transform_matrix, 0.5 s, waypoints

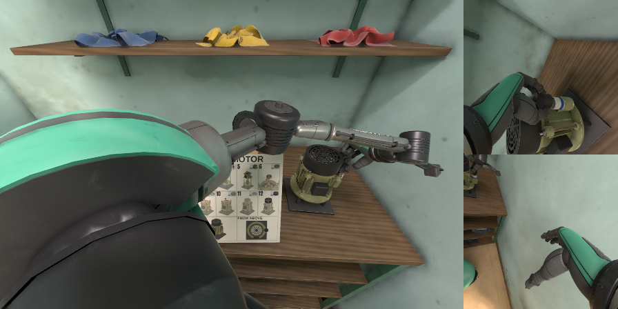R 259 -376 481, 0 0 -100, 99 14 0, 96, tips 15 -12 123, 21 106 124, 4 106 125, -13 107 122, -28 104 102. L 617 220 178, -19 36 -91, -81 -58 -6, 28, tips 13 -25 124, 24 -68 126, 6 -66 124, -11 -43 56, -22 -42 50. Base. Head 57 39. Camera 50 72 586, 42 65 -63, 84 -55 -1
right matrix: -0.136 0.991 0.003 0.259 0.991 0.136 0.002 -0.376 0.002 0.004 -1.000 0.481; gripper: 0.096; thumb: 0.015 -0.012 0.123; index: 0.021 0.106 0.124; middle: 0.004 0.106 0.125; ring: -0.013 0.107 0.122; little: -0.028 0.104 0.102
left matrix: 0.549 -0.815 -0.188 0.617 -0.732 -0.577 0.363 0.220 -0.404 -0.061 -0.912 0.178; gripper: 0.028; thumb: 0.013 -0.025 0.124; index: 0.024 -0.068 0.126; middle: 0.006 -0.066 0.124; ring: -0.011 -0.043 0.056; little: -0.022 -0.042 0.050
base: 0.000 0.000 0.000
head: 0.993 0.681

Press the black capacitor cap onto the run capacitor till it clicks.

right matrix: -0.136 0.991 0.004 0.259 0.991 0.136 0.002 -0.376 0.001 0.004 -1.000 0.481
left matrix: 0.550 -0.814 -0.186 0.617 -0.732 -0.577 0.362 0.219 -0.402 -0.063 -0.913 0.184; gripper: 0.013; thumb: 0.017 -0.046 0.118; index: 0.022 -0.055 0.122; middle: 0.006 -0.058 0.121; little: -0.022 -0.042 0.051
head: 0.992 0.681
